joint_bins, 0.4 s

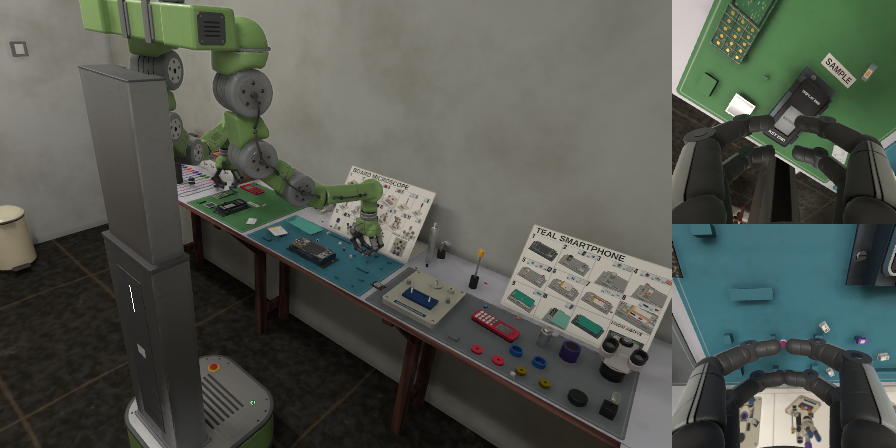R joints 13 8 30 46 153 94 49, 551 -298 35, 10 0 -100, -1 100 0, 4, tips 18 -10 131, 18 10 132, -18 6 130, -18 -6 129. L joints 28 -6 44 59 140 119 -122, 452 398 100, 0 0 -100, 60 -80 0, 19, tips 19 17 131, 18 -17 131, -18 -17 131, -18 17 131. Torso joints 848. Base. Camera -566 -1034 807, 70 56 -45, 65 -76 7

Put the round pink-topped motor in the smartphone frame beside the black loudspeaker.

98 71 158 176 113 156 146 0 128 128 128 128 128 128 128 128 128 128 127 128 128 128 128 128 128 128 128 37 128 128 128 128 128 128 128 128 128 128 128 128 128 128 128 128
